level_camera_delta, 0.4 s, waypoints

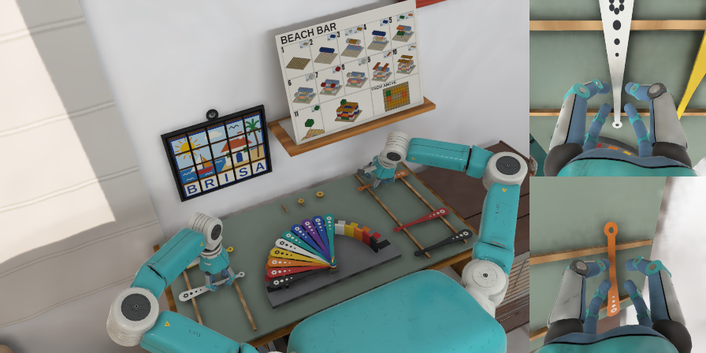R 264 1013 1140, -16 90 40, 42 -31 85, 32, tips 0 -23 124, 23 0 123, 0 23 123, -23 0 123. L -240 1025 777, 0 100 0, -92 0 40, 33, tips 0 23 123, 23 0 123, 0 -23 123, -23 0 123. Base. Camera 1061, -7 64 76, 99 11 0

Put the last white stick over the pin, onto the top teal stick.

R500500500500500500501t500501500i500500499m500500500r500500500 L500504500500500500498t500497500i496500500m500503500r504500500 B500500500
